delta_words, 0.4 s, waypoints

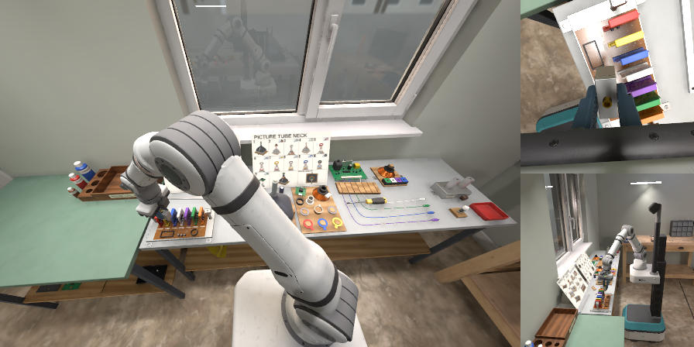R -382 596 358, -13 99 7, 18 -5 98, 21. Base. Camera 771, 0 72 69, 100 0 0

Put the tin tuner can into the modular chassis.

R left 38 down 87 near 14 tipnear 4 ccw 14 tipright 8 close 21 B500500500
